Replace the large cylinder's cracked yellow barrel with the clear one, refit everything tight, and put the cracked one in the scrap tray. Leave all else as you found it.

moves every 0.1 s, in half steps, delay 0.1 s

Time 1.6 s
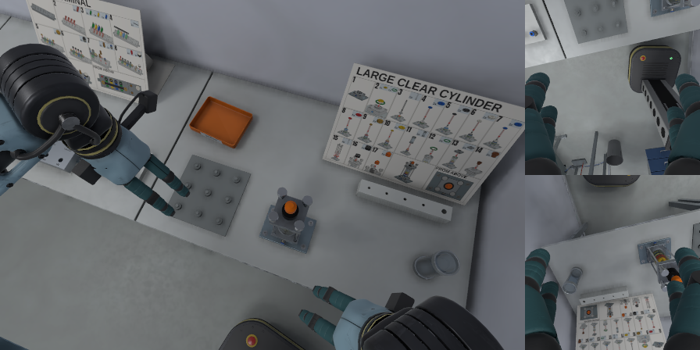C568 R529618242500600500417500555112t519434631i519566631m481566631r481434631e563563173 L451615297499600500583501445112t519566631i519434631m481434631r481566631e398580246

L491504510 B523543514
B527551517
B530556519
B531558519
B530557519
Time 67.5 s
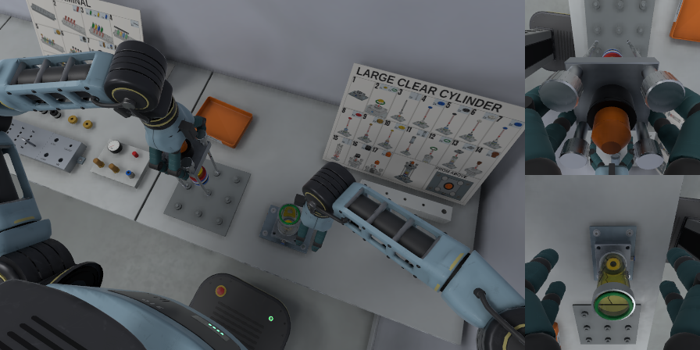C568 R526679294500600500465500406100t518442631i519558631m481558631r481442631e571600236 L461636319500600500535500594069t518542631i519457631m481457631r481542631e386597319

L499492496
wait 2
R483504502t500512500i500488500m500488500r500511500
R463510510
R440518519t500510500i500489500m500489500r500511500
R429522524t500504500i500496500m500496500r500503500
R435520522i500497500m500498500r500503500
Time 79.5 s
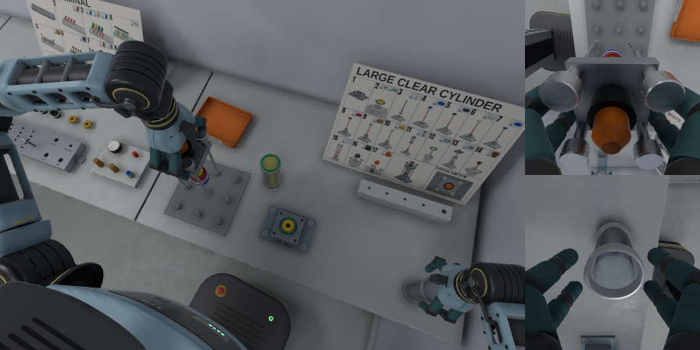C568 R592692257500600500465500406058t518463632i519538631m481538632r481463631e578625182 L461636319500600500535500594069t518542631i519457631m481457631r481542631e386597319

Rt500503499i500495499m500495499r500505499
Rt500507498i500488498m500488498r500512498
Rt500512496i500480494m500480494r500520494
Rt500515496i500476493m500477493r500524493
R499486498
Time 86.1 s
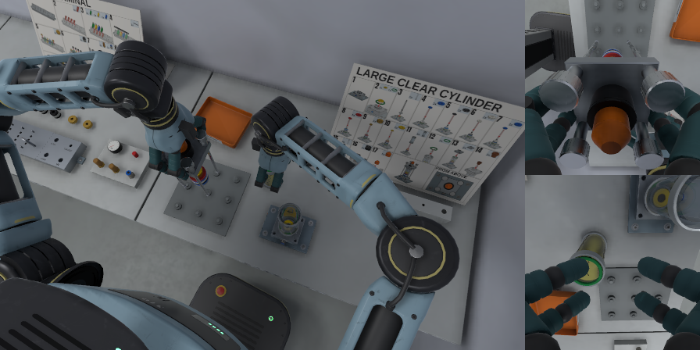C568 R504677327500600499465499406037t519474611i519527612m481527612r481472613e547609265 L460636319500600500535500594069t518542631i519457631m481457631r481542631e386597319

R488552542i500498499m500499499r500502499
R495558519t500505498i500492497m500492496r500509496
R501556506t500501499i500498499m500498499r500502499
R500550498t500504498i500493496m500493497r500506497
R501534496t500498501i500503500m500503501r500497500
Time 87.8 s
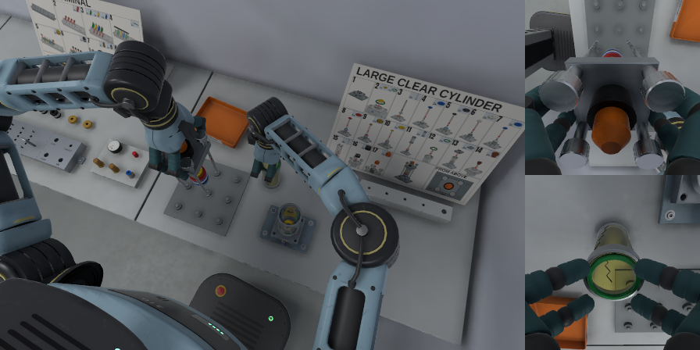C568 R501693337500600500465500406033t519475609i519525609m481524609r481476609e537620271 L460636319500600500535500594069t518542631i519457631m481457631r481542631e386597319

R501506496
R501506496
R501498496
hold
hold
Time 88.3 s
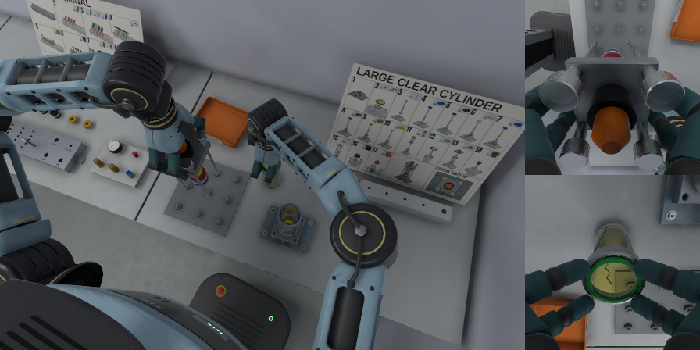C568 R501693337500600500465500406033t519475609i519525609m481524609r481476609e537620271 L460636318500600500535500594069t518542631i519457631m481457631r481542631e386597319

hold
Rm500501500
hold
Rt500501500i500499500m500499500r500501500
Rt500505500i500495500m500495500r500505500
R501500496
Rt500505500i500495500m500495500r500505500
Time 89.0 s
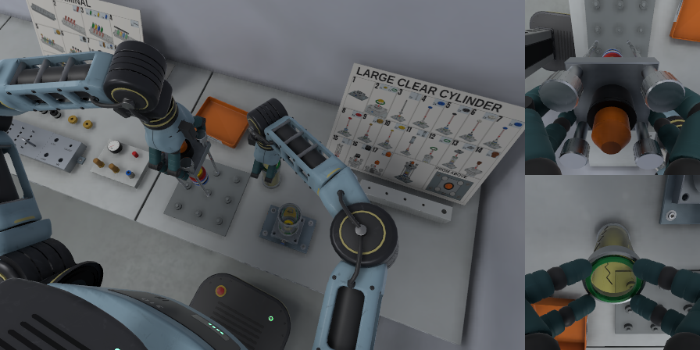C568 R501693337500600500465500406029t519478610i519523609m481523610r481478609e537620271 L460636319500600500535500594069t518542631i519457631m481457631r481542631e386597319

R501502496t500501499i500498499m500498499r500501499
R501502496t500503497i500496497m500495497r500504497
Ri500495496r500505497
R501500496i500495497
hold
hold
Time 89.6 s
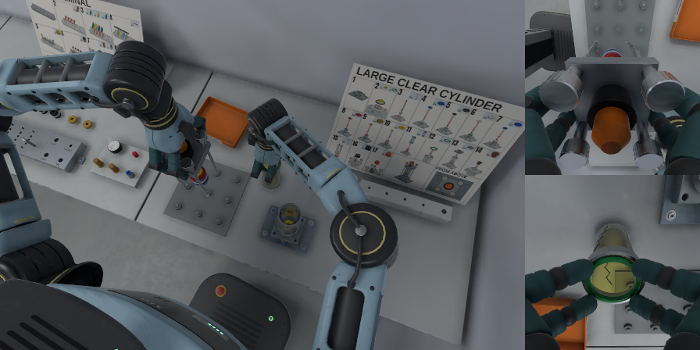C568 R501693337500600500465500406029t519478609i519523609m481523609r481478609e537620271 L460636319500600500535500594069t518542631i519457631m481457631r481542631e386597319

R501492496
R501488496
R501482496
R501482496
R501486496
hold
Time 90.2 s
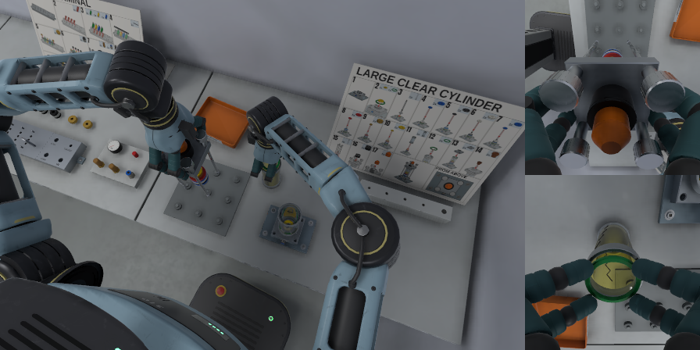C568 R501691337500600500465500406029t519478609i519523609m481523609r481478609e537619271 L460636319500600500535500594069t518542631i519457631m481457631r481542631e386597319

hold
hold
hold
R501478496
R501460494
R501438494
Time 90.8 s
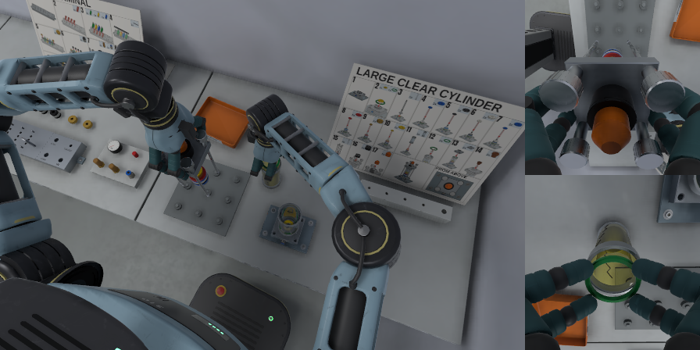C568 R501689337500600500465500406029t519478609i519523609m481523609r481478609e537619271 L460636319500600500535500594069t518542631i519457631m481457631r481542631e386597319

R503430486
R508440467
R516460440
R525478418
R531490401
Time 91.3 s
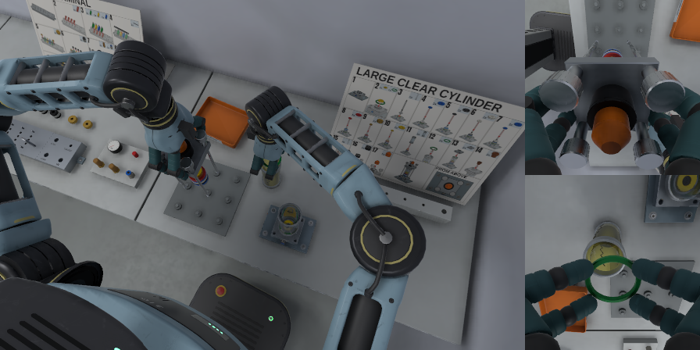C568 R502679332500600501465501406029t519478609i519523609m481523609r481478609e542612268 L460637319501600500535500594069t518542631i519457631m481457631r481542631e386597319

R533496393
R532500388
R532500388
R532502390
R528510404
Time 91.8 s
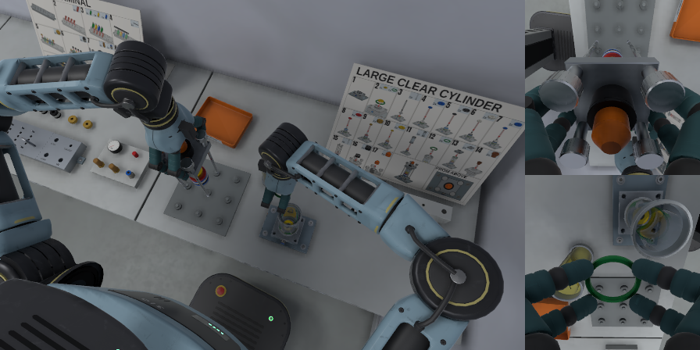C568 R509678311500600501465501406029t519478609i519523609m481523609r481478609e558607256 L460636319501600500535500594069t518542631i519457631m481457631r481542631e385597319

R522520423
R514530450
R506534473
R501526488
hold
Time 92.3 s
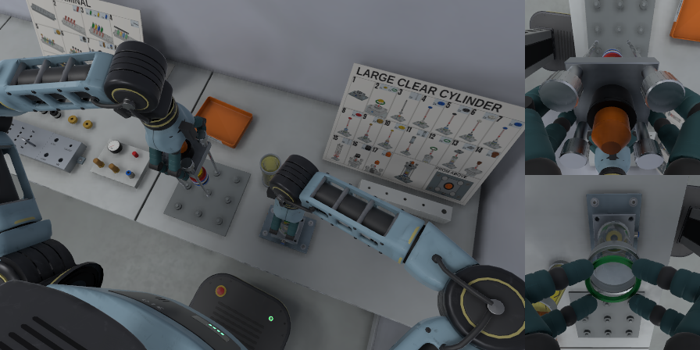C568 R512683299500600501465501406029t519478609i519523609m481523609r481478609e566607248 L461636318500600500535500594069t518542631i519457631m481457631r481542631e386597319

R501504496
hold
Rt500503500m500494497
hold
hold
R499502496
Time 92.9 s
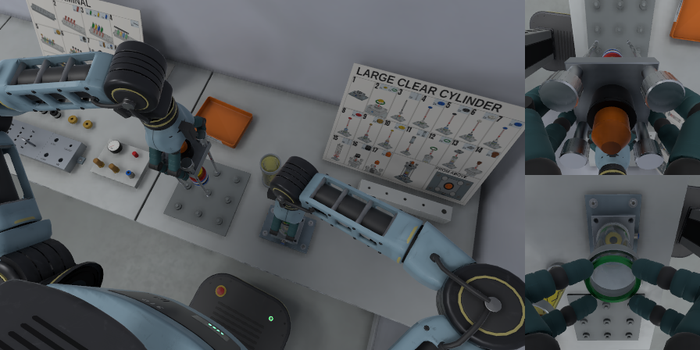C568 R512684299500600500465500406028t519478610i519523609m481522609r481478609e566608248 L460636319500600500535500594069t518542631i519457631m481457631r481542631e386597319

R499504496
R499508496
R499508496
hold
hold
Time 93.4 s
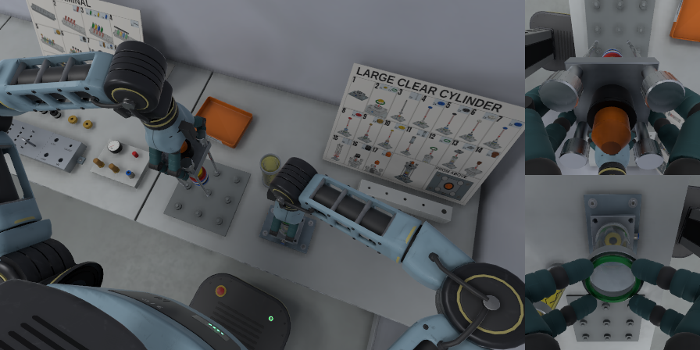C568 R512685299500600500465500406028t519478610i519522609m481522609r481478609e566609248 L460636319500600500535500594069t518542631i519457631m481457631r481542631e386597319

hold
Rt500502499i500498499m500497499r500503498
Rt500500499i500501500m500501500r500501500
R500498498t500498500i500502500m500502500r500498500
Rt500496501i500503501m500503501r500496501
hold
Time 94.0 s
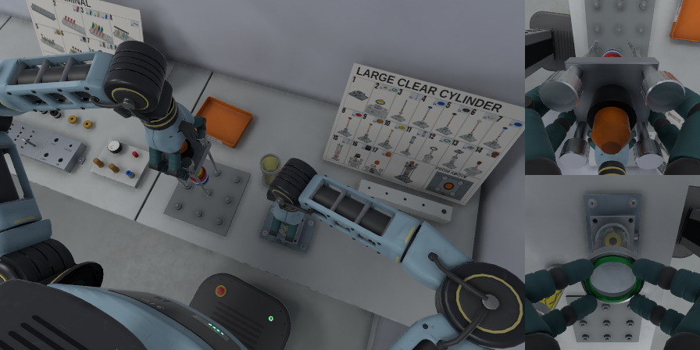C568 R512685299500600500465500406030t519477609i519524609m481524609r481478609e566609248 L460636319500600500535500594069t518542631i519457631m481457631r481542631e386597319

hold
Rr500499500
Rt500499500
R501498496
R501494496
R501478496 L510492492
R501454496t500500499e500476490 L528492484
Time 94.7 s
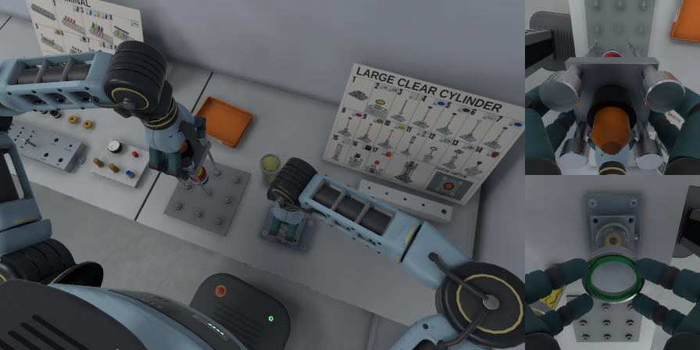C568 R512685299500600500465500406035t519474610i519525610m481525610r481475610e566609248 L460636319500600500535500594069t518542631i519457631m481457631r481542631e386597319

R517438490 L555490474
R546434480 L582488466
R576436466 L600486460
R600438458 L609486456
R614440453 L610488452
